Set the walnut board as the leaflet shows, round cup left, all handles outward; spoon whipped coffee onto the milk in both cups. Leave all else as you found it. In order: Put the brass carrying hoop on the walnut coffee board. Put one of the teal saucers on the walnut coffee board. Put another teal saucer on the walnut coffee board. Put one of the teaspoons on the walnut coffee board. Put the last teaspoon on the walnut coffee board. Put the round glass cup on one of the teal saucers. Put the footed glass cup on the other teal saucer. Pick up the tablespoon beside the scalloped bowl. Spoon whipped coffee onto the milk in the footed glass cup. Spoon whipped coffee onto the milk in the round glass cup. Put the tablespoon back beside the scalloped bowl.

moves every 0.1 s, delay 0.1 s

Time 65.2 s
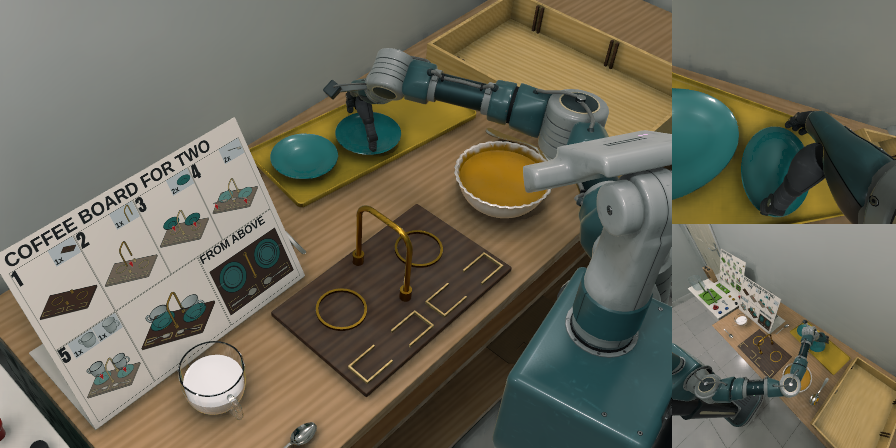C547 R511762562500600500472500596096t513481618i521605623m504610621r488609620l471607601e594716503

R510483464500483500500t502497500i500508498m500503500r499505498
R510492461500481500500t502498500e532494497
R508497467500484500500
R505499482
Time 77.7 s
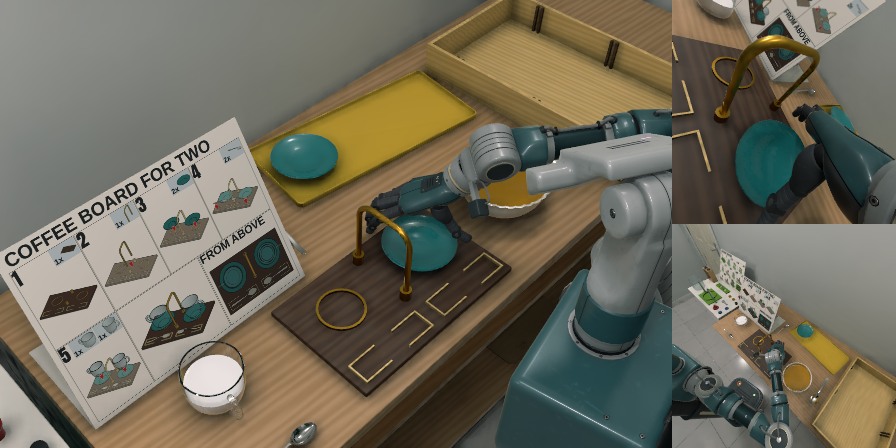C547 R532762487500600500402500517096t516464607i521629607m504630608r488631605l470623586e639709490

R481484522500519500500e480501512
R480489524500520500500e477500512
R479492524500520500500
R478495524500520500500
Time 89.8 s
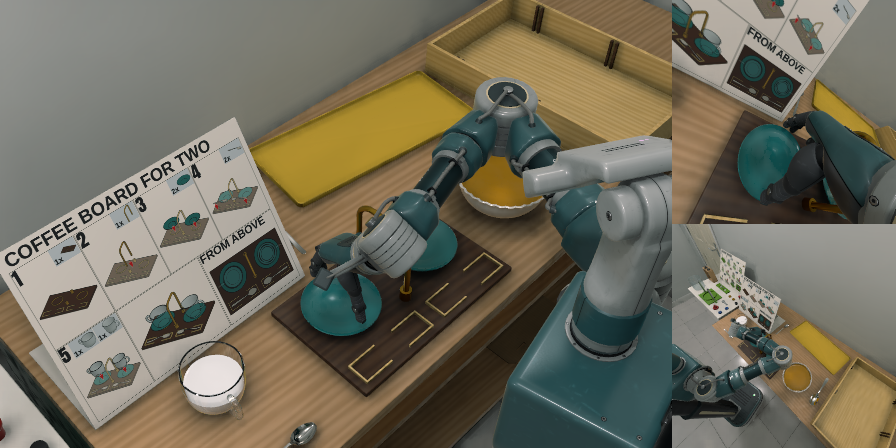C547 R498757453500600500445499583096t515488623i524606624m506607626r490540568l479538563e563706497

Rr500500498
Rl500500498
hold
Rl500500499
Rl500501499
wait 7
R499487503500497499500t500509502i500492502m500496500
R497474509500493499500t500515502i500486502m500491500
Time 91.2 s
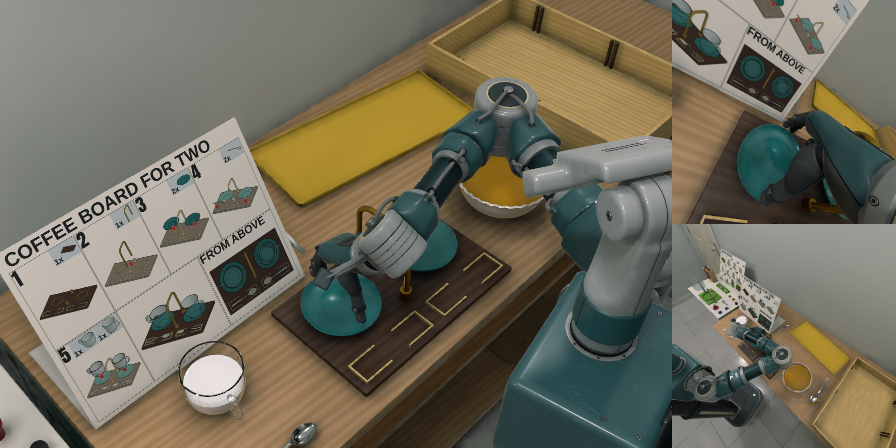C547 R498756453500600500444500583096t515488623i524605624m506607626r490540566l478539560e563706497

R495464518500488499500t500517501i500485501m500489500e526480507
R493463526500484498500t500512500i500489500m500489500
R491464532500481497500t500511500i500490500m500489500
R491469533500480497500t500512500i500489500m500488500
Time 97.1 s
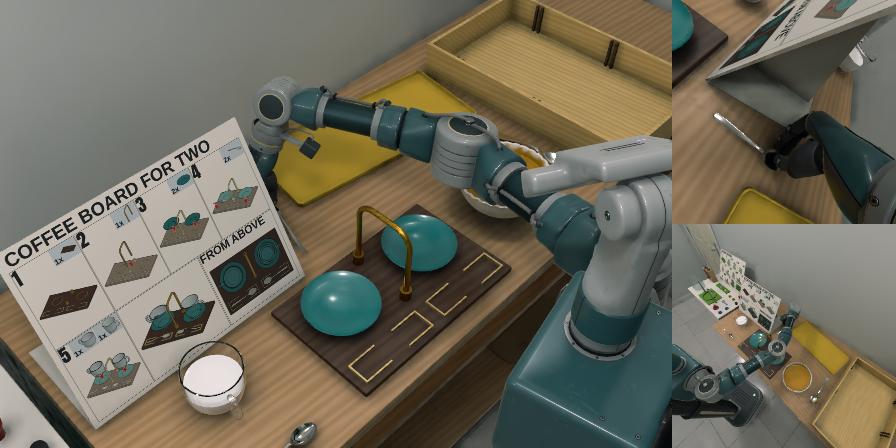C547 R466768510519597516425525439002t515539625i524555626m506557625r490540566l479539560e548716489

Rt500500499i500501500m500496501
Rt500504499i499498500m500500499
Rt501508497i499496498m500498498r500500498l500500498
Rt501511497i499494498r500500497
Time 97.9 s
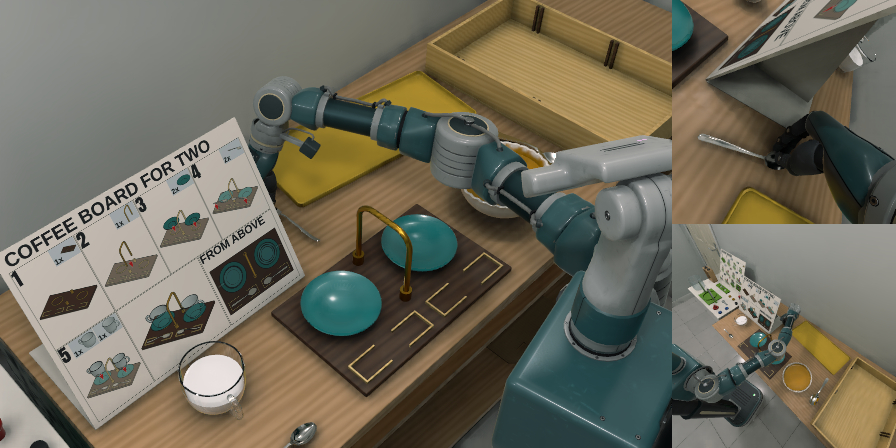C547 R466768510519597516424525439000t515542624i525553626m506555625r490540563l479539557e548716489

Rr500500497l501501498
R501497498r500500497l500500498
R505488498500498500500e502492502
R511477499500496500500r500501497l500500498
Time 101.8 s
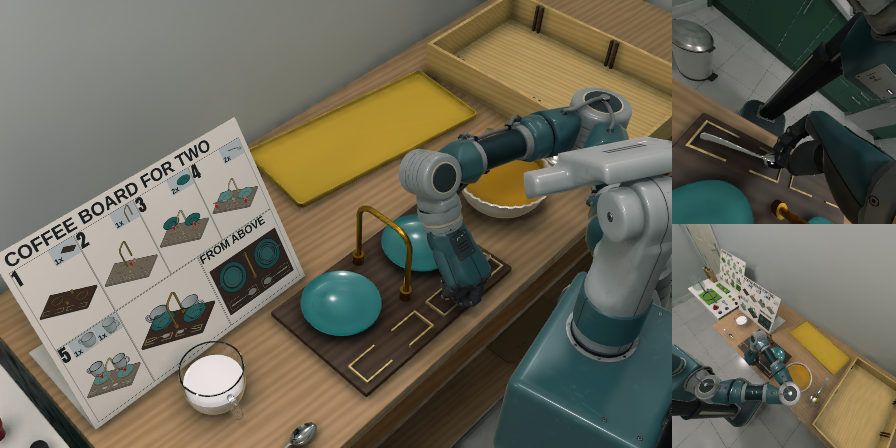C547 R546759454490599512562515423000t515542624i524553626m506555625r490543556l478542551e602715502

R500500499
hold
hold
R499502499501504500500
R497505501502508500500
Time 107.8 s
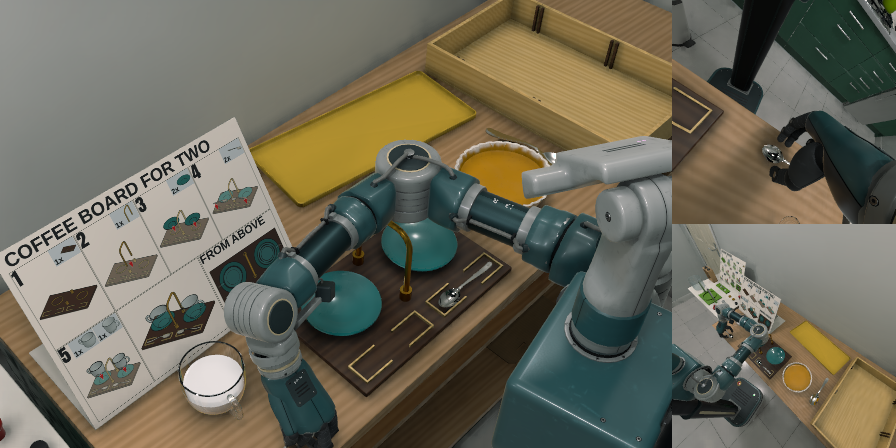C547 R485762397483597518566525429038t515520624i524573625m506573625r490540566l479539560e524711466

Re499463497
Re499463497
Re499463497
Re499463497
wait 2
R500507499501499499500
R500514500
R500516500501500499500
R500513500
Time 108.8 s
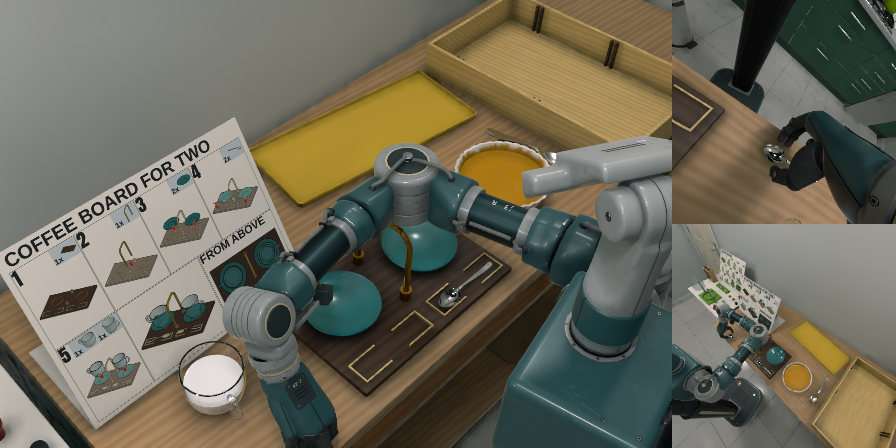C547 R485764397484597518567524430038t515520624i524573625m506573625r490540566l479539560e524713466

R500508499
hold
hold
Rt500506500i500497500m500495500
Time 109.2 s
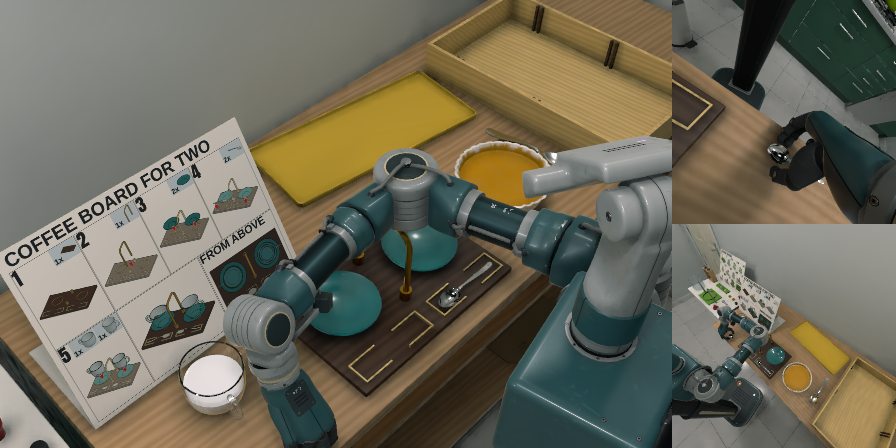C547 R485768398485597518567524430038t515520624i524572625m506573625r490540566l479539560e524714466

hold
Ri500496500
Rt500504500i500497501m500495500
Rt500504500i500497501m500495500
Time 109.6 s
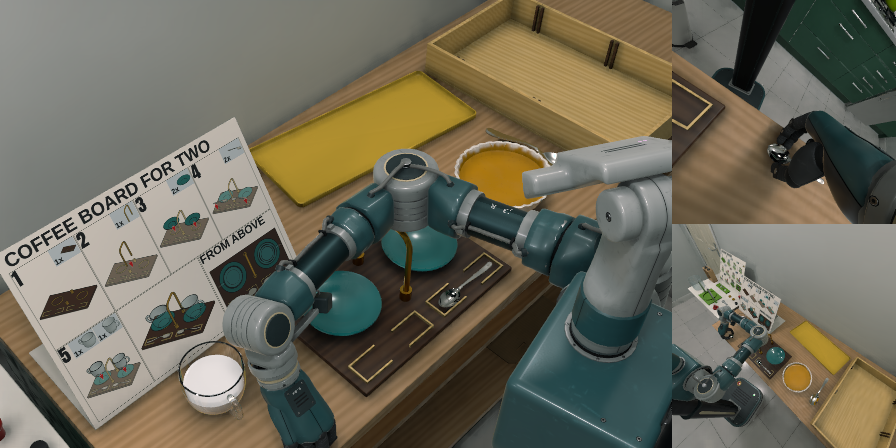C547 R485768397485597518567524430028t515526624i524569625m506568625r490540566l479539560e524715466

Rt500504500i500496500
Rt500504500i500495500m500495500
Rt500504500i500494500m500495500
Rt500504500m500495500
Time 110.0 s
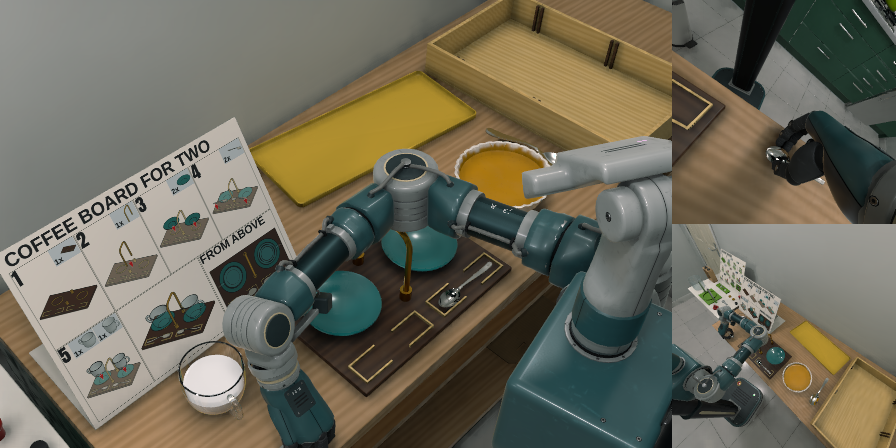C547 R485769398485597518567524430018t515530624i524564625m506562625r490540566l479539560e524715466

Rt500504500i500495500m500495500
R501500499t500504500i500495500m500495500
Rt500504500i500495500m500495500
Rt500505500i500494500m500495500
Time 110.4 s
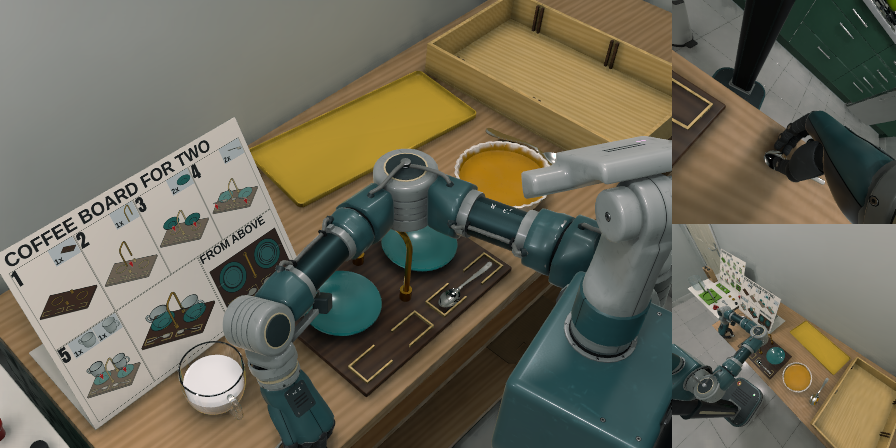C547 R485769398484597519567524430007t515535624i524558626m506556625r490540566l479539560e524715466

Rt500505500i500494500m500495500
Rt500505500i500495500
Rt500502499i499499499m500499499
Rt500506497i499498498m500498498r500500499l500500499
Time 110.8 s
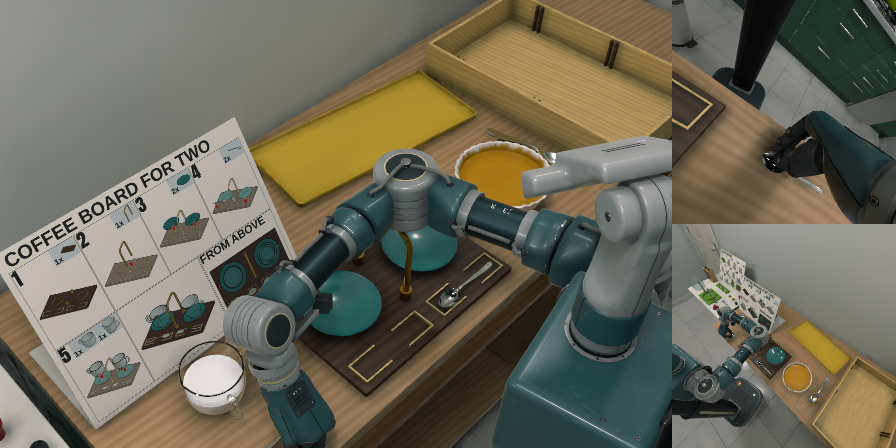C547 R485769398484597519567524430000t515539625i524553626m507552626r490540566l479539560e524715466

Rt500509496i498496498m499496497r500500497l501500497
Rt501508497i499496499
Ri499496499r500500497
Rr500500497l501500498
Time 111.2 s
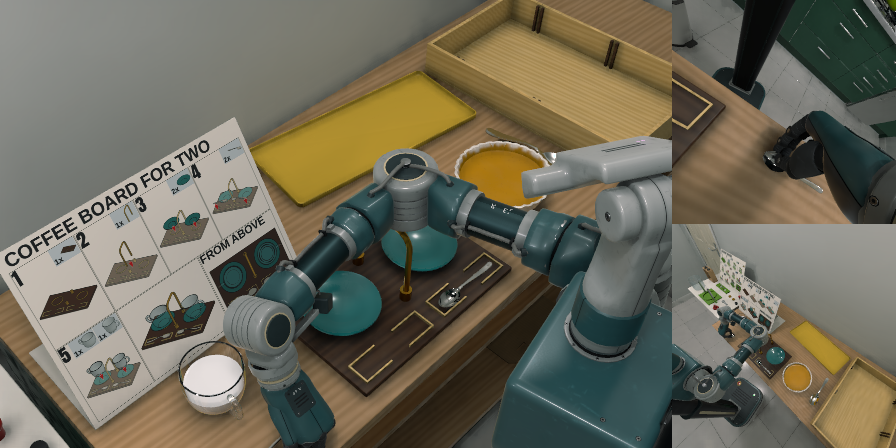C547 R485769398484597519567524430000t515540624i523552625m506552625r490540563l479539557e524715466

Rl500500498
Rr500500497l500500498
R502493501r500500497l500500498
R505482504
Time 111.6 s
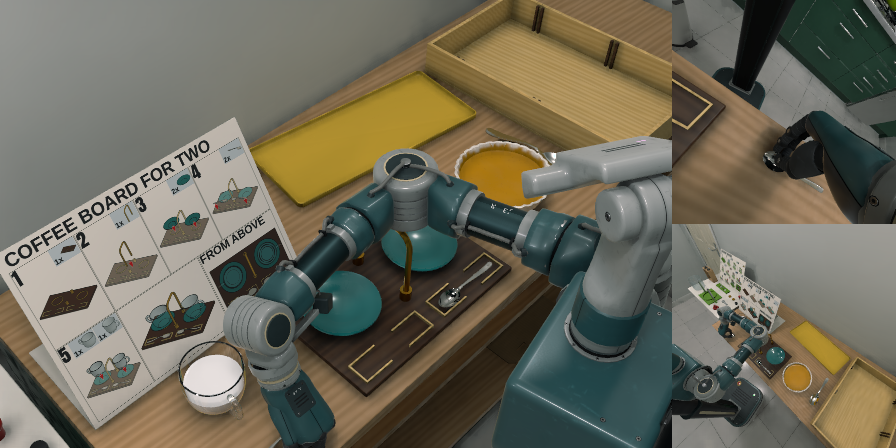C547 R485769398484597519567524430000t515540624i523552625m506552625r490540560l479539555e524715466

R514475513500499500500t500507498r500501498l500501498
R526476524e521488528
R536483534499499499500e531490538
R540492539m500497499r499501499l500501499e539495540
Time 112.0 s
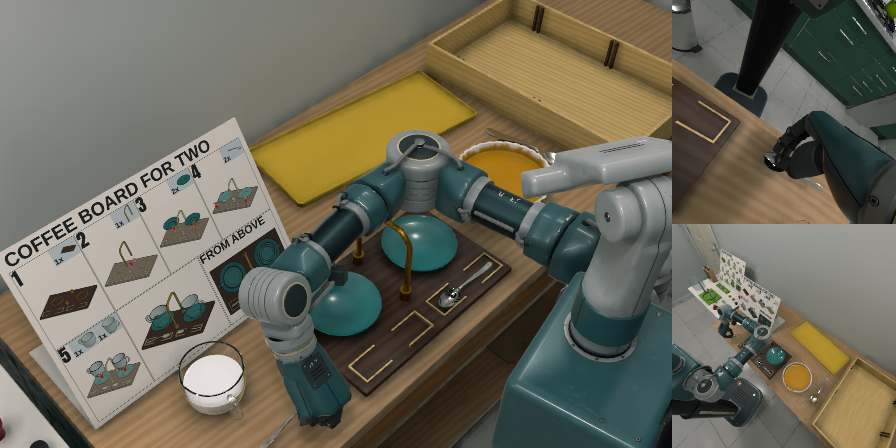C547 R492759405484597518568524430000t515540624i523552625m506552625r491541558l479540553e528711472

R542498540499498498500
R542499540498497498500
R542497539498497498500m500496498r500501499l500501499
R541493539498497498500e551500530
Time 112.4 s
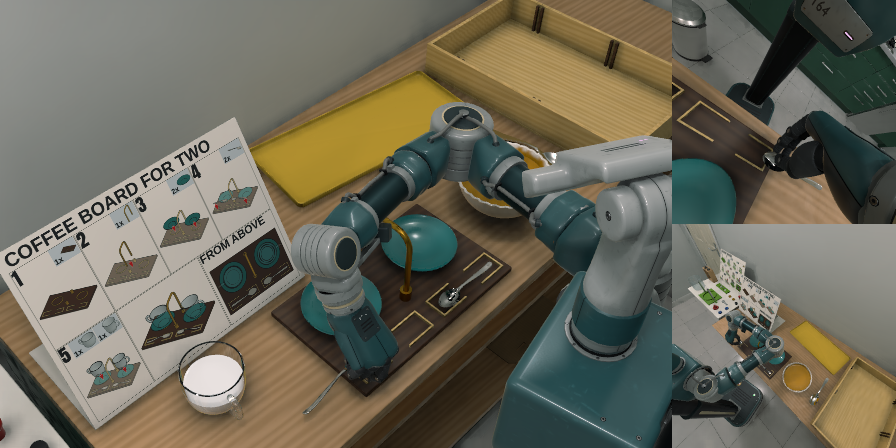C547 R509758421485598515570521432000t515540624i523552625m506552625r490541557l478541552e546710488

R540493538498497497500e552497526
R539496537498497497500
R532503530
R520512519500499499500
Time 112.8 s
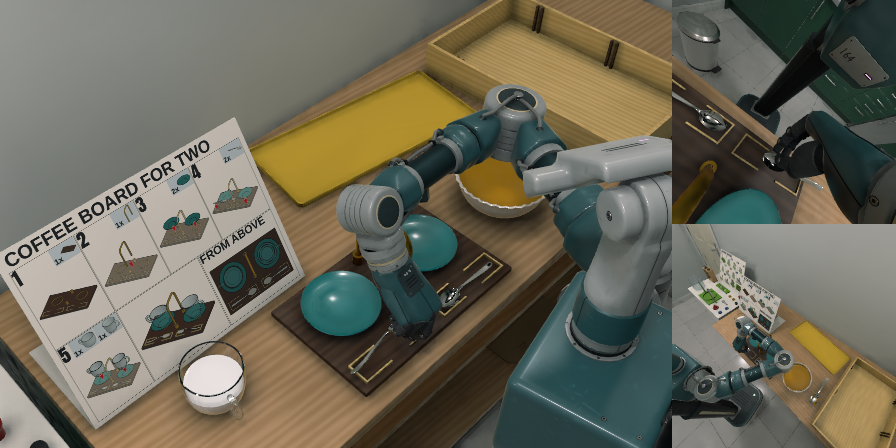C547 R526756437487599511573516434000t515540624i523552625m506552625r490542556l478542551e567710499

R509514508
R503508502
hold
hold
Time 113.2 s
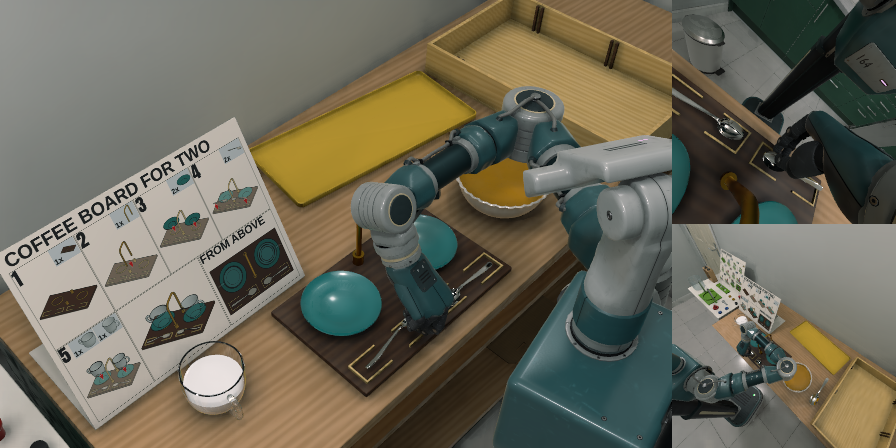C547 R530760441488599511574516434000t515540624i523552625m506552625r490542556l478542551e575713501

hold
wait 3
R500502498500502500500
R499505497501504499500
R499507497501505499500
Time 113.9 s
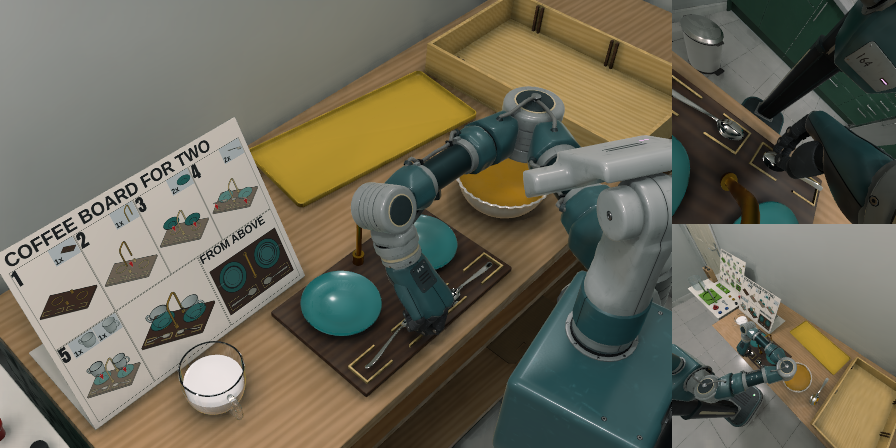C547 R530761441488599511572516433000t515540624i523552625m506552625r490542556l478542551e575713501

R499508498501503500500
R500508499
R501508499
hold
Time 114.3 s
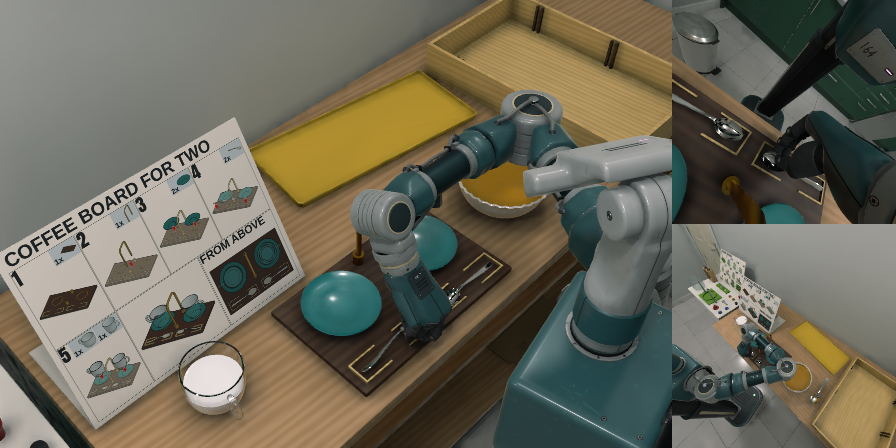C547 R529764441489599513570516431000t515540624i523552625m506552625r490542556l478542551e575715501

hold
hold
R500500498t500504499i500499499m500498499
Rt500499500i500499500m500499500
Ri500501500m500501500
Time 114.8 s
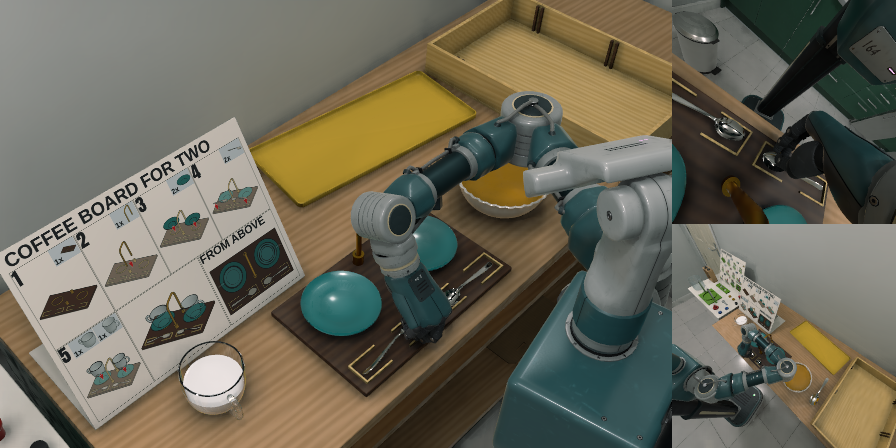C547 R530765441489599512570516431000t515539624i523552625m506552625r490542556l478542551e576715501

Rt500499500i500502500m500502500
Rt500499500i500503500m500503500
Rt500498500i500504500m500504500
Rt500492500i500512501m500509500r500500503l501498502
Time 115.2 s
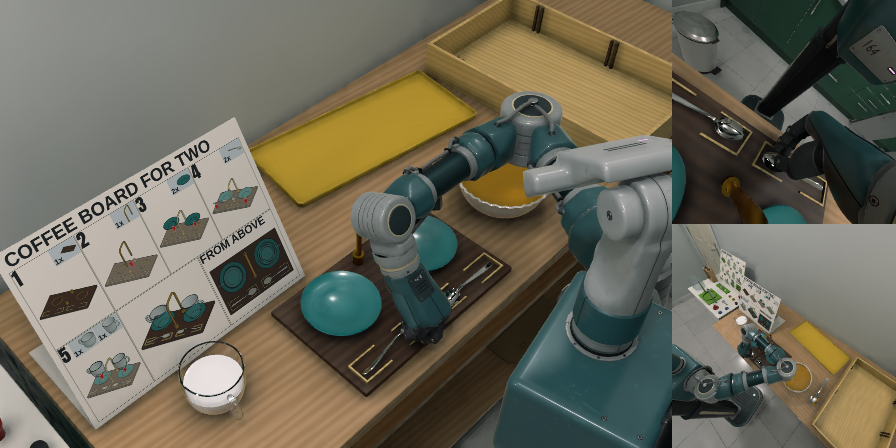C547 R529765440489599512570516431001t515537624i523553625m506554625r490542556l478542551e575715501

Ri501514501m500508500r500499504l500499503
Rt500495500i500514500m500507500r500497505l501498505
Ri500505500r500499506l500499503
Ri500498500
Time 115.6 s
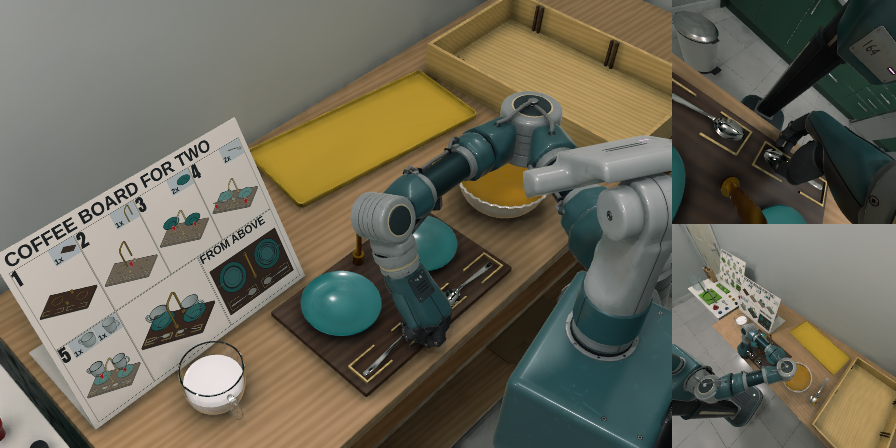C547 R530765440489599512570516431019t514530624i524566625m506562625r490541560l478541554e575715501

Rr500501503l500500502
Rr500500502
Rr500500502
Rl500500502
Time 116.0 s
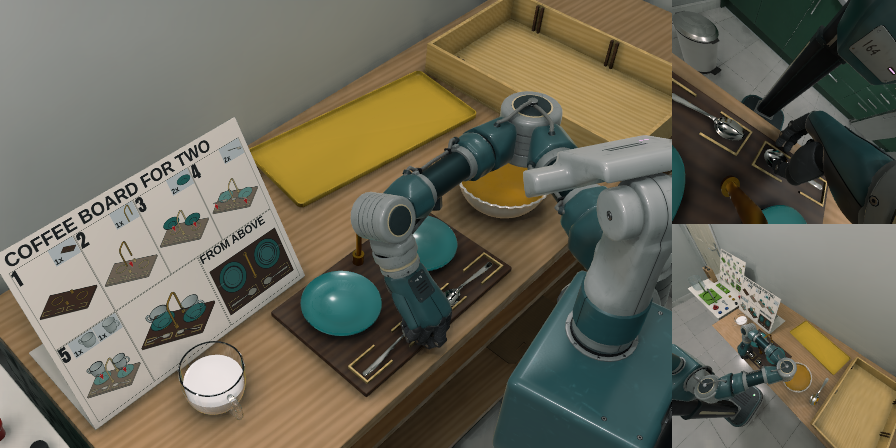C547 R530765440489599512570516431019t515530624i524564625m506564625r490540565l478540557e575715501

R500498499r500500501
R500494499e502492501
R500489499e502486501
R501484498l501499501e502482500
R501479498e502480500
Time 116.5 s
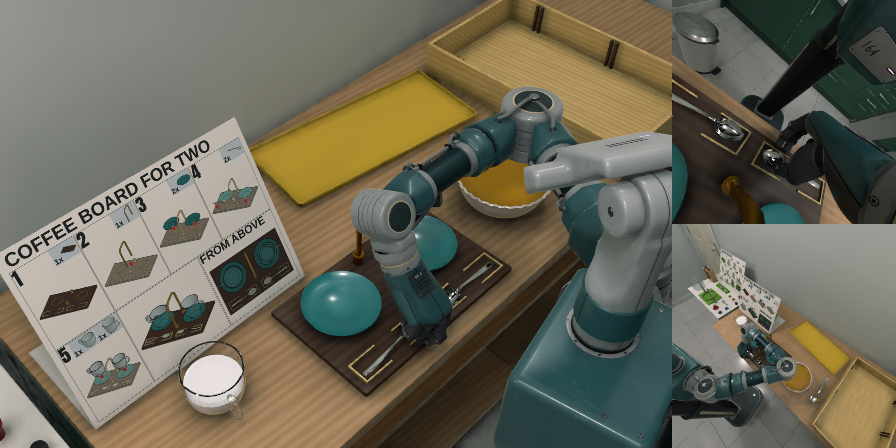C547 R529762441489599513570517431019t515530624i524564625m506564625r490540566l478540559e575712501

R500474499e502476500
R500470499e501474500
R500471499e501474500
R500475498e501476500
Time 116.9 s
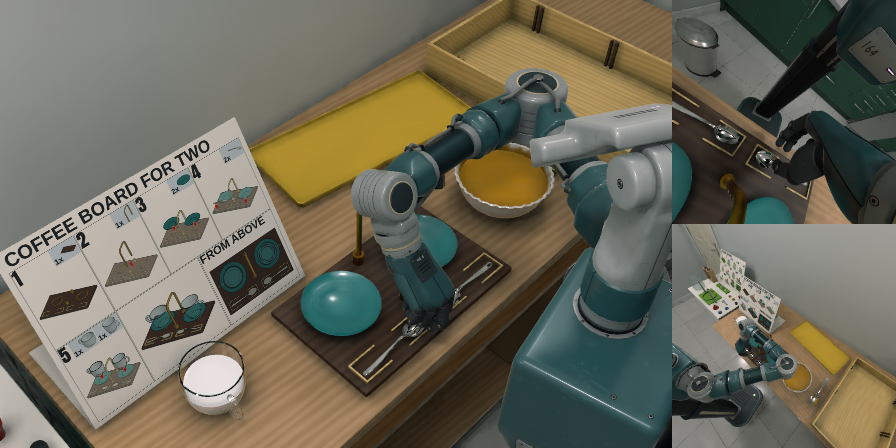C547 R529752441489599512570516431019t515530624i524564625m506564625r490540566l479539560e575703501

R500476498e501476500
R500476498e502476500
R501476499e502476500
R501476499e502476500
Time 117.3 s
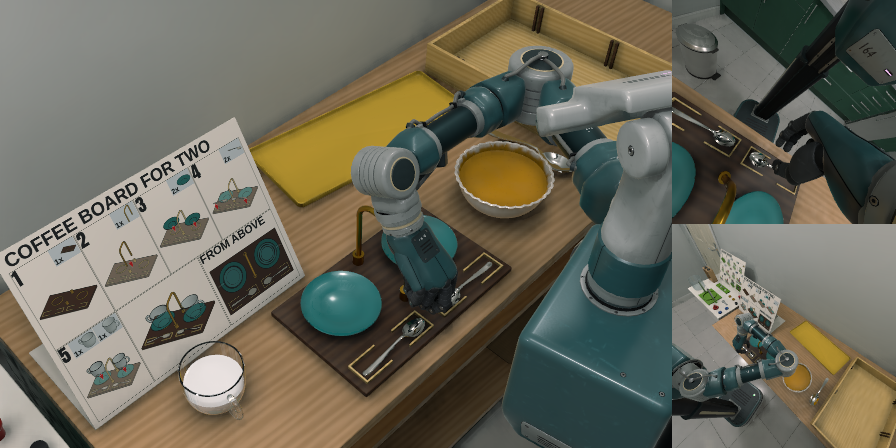C547 R529742440489599512570516431019t515530624i524564625m506564625r490540566l479539560e575692501

R500476499e502477500
R500475498e501476500
R500475498e501476500
R500476498e502476500
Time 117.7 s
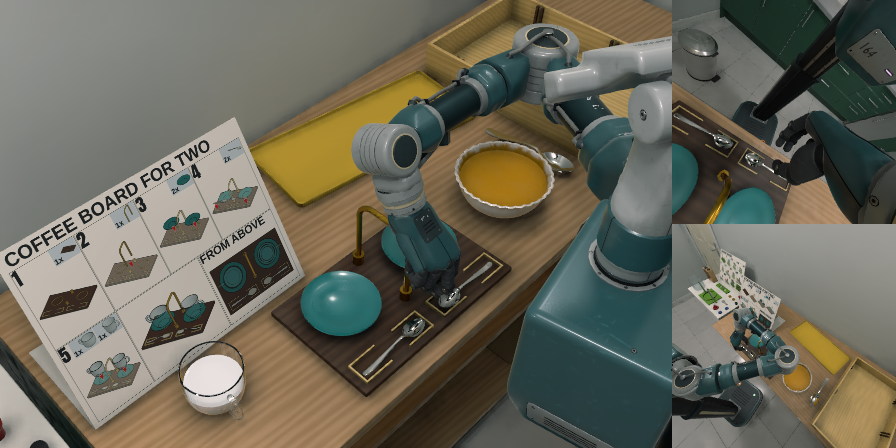C547 R529732441489599512570516431019t515530624i524564625m506564625r490540566l479539560e575682501

R500476499e502477500
R500476499e502477500
R501476499e502476500
R501480498e502477500
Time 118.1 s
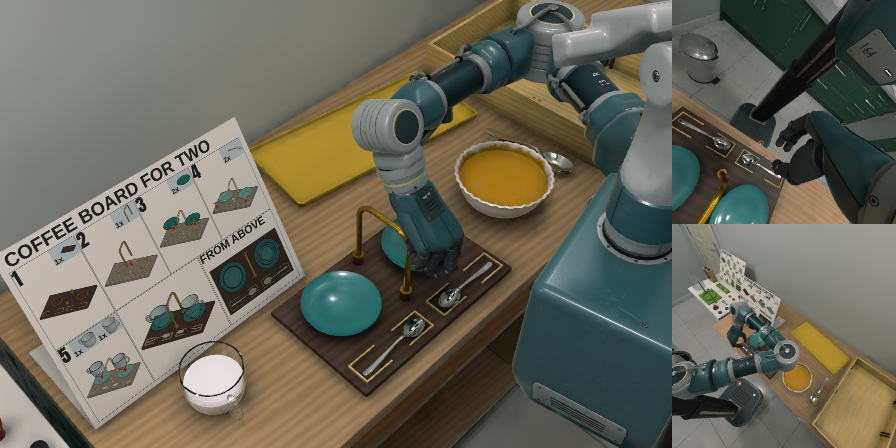C547 R529722441489599512570516431019t515530624i524564625m506564625r490540566l479539560e575673501

R500485498e502481500
R500490498e501489500
Re502494501
hold
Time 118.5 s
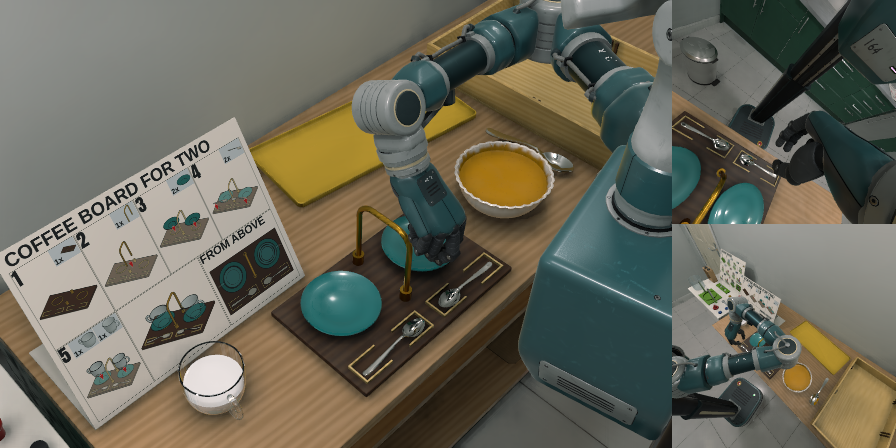C547 R529715441489599512570516431019t515530624i524564625m506564625r490540566l479539560e575665501

hold
hold
hold
hold
Rt500491502i501512501m500505501r500500501
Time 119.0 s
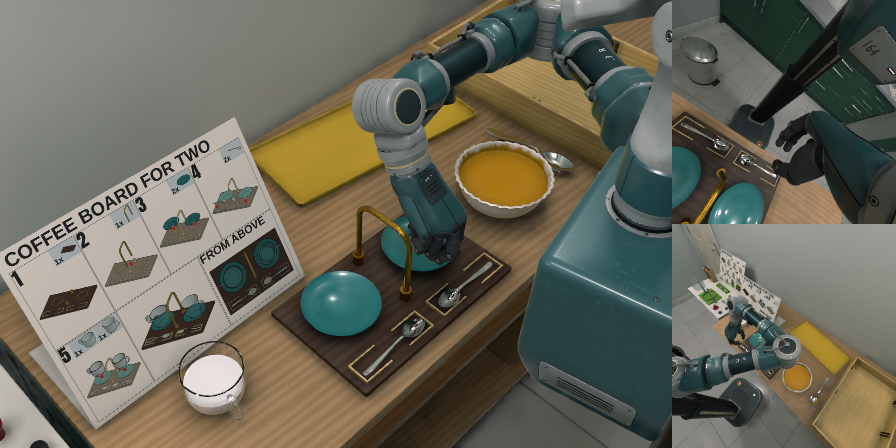C547 R530715441489599512570516431019t515530624i524564625m506564625r490540566l479539560e575664501

Rt499470501i501536498m500520501r499503517l500499507
Rt499450493i500551490m499543496r497527543l498509531
Rt499448484i498552482m498554487r496568544l494545544
Rt499462482i496533484m498545483r496581522l489581521
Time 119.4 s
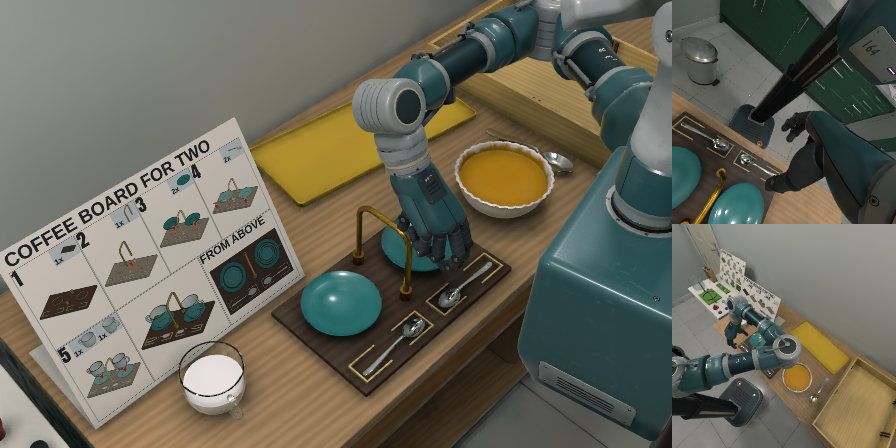C547 R530715441489599512570516431071t514503626i525596624m506584626r489543586l479538570e575664501

Rt499480486i497516489r501560499l491576494
Rt502492494i498505496m499511493r502526492l496544478
Rt502497496r502513493l501513487
R498500497500502500500t502503503i500497503m500497503r500501501l503494506
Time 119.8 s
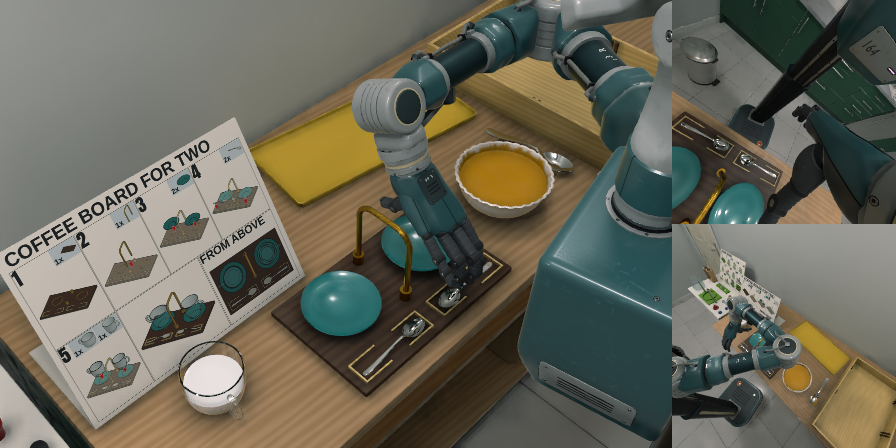C547 R530715441489599512570516431096t514465608i521629607m504629609r488624608l469622588e575664501

R488504494499506500500t501511508i500491508m500490508r500493507l503489510
R476508490499511500500t500511509i500488510m500488510r500489509
R464512486498515500500t500510507i500487509m500488509r500489508
R458515483498518500500t500506504i500493505m500495504r500495504
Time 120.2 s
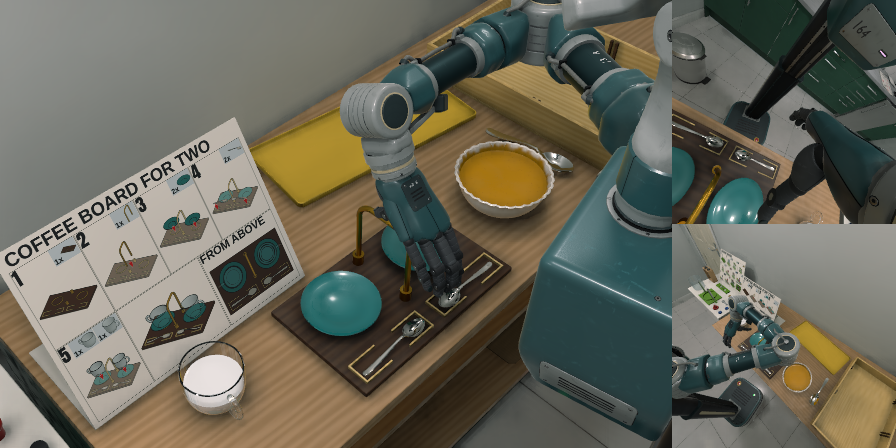C547 R523717438491599512562516423096t515474615i521620616m504620617r488619614l472611597e572666500

R454517482497520500500t500505503i500494504m500495503r500496503
R453517482497520500500t500504502i500497502
R452517482497520500500t500499500i500496502m500496502
R452518482498520500500t500508502i500491503m500494501e472510484
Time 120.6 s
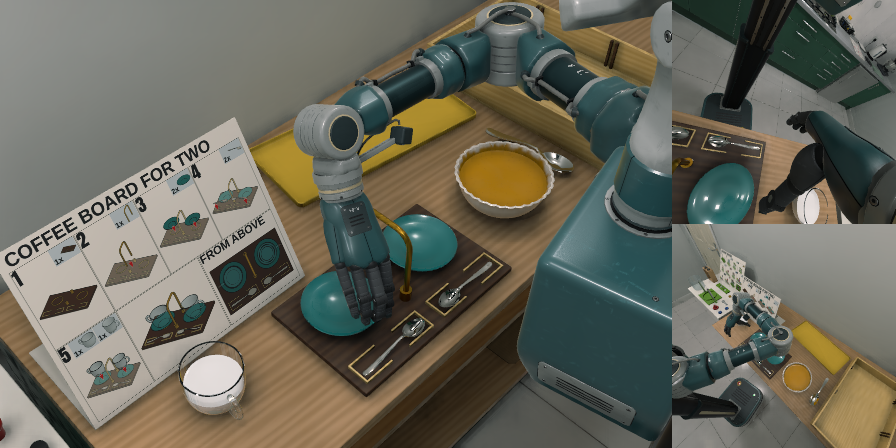C547 R504724432495599511539512409096t515481619i521613621m504614622r488614618l472611597e560671495

R453518483498520501500t500499500i500500499m500499500e475509484
R455517484498519501500t500506502i500498501m500499500e478511484
R459516485497519501500t500497499i500505498m500503499e481512485
R461514486497520501500e483510486
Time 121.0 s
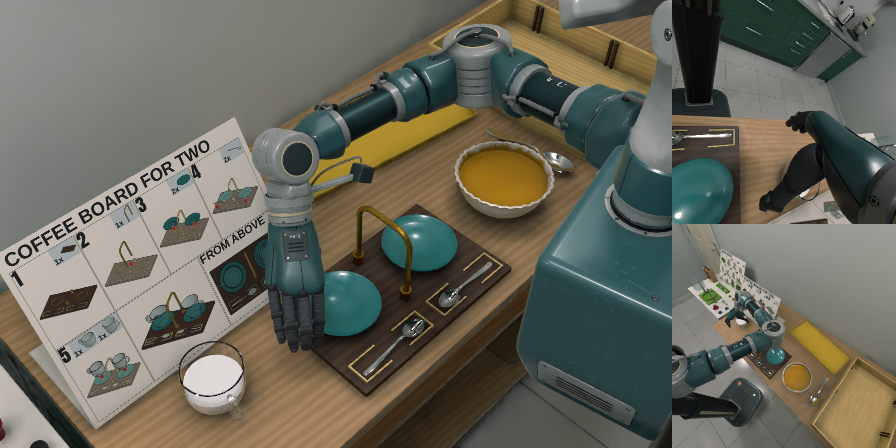C547 R485732425498600509512509401096t515484620i521610621m504611622r488614618l472611597e549675488

R464512488497520501500m500502500
R466511488498520501500
R468510489498520500500
R470510489498520500500
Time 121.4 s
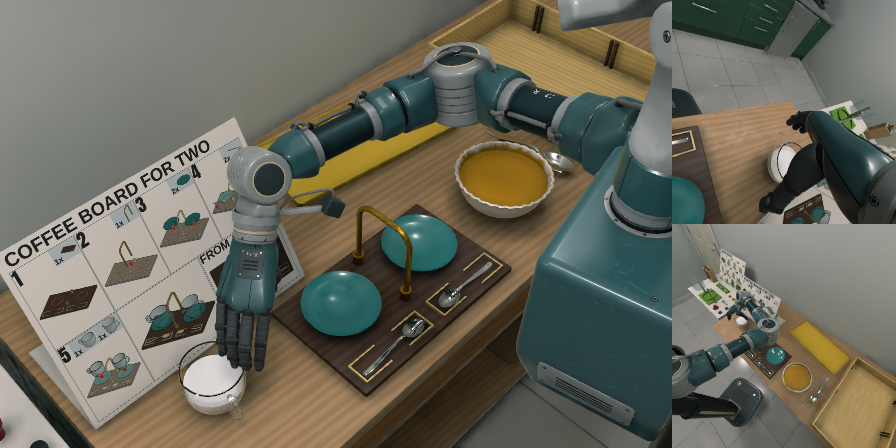C547 R472736421499600506487506401096t515481619i521612620m504613622r488614618l472611597e542679482

R471511489497520500500
R473512489497520501500
R474514490498519501500
R477517491498517501500e490507487
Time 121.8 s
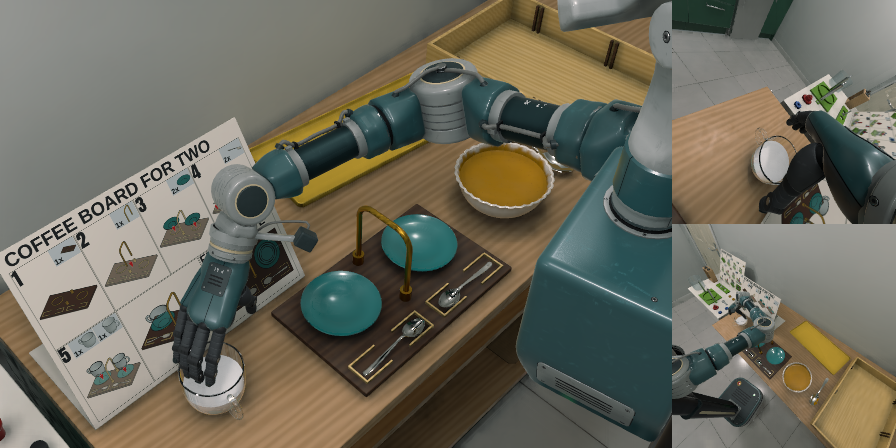C547 R458742416501600502457502410096t515481619i521612620m504613622r488614618l472611597e538682477

R483519493499513500500e493507489
R490518496499508500500e497508492
R496511498e500506496
R500504498500501501500
